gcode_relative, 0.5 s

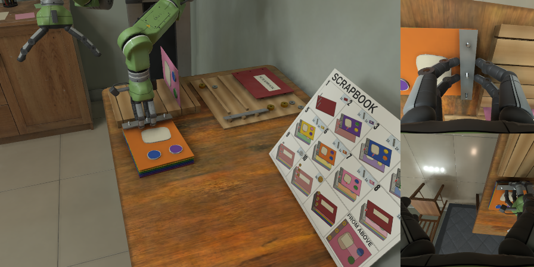R 497 -301 240, 34 0 -94, -23 97 -9, 126, tips 18 -101 127, 18 101 130, -18 102 128, -18 -103 128. L 546 -83 46, 0 1 -100, -97 -25 0, 28, tips 18 22 146, 18 -22 146, -18 -22 146, -18 22 146. Base. Camera 1462 -30 654, -80 11 -59, 14 99 0

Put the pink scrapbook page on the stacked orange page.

T2 G91 G1 X-2.2 Y-0.1 Z35.4 A-0.4 B0.1 C-2.0 S21.7
T2 M100 (thumb) 0.0 -3.2 1.1
T2 M100 (index) 0.0 3.5 1.1
T2 M100 (middle) 0.0 2.4 1.1
T2 M100 (ring) 0.0 -2.4 1.1
